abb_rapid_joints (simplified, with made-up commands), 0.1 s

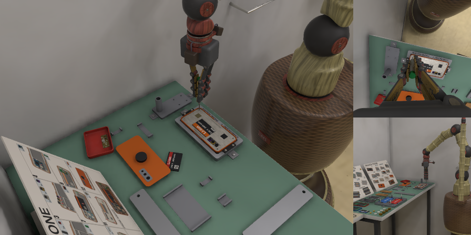R joints 9 -10 28 109 0 53 -32, 450 -68 943, 0 0 -100, -38 93 1, 10. Torso joints 90. Base. Camera 843 512 1567, -33 -61 -72, -86 51 -4
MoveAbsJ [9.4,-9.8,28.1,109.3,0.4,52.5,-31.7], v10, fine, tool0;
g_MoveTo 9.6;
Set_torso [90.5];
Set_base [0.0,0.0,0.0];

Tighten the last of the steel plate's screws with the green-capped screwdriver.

MoveAbsJ [9.5,-9.9,28.3,109.6,0.4,52.0,-3.3], v30, fine, tool0;
g_MoveTo 0.0;
Set_base [0.1,-0.2,0.0];
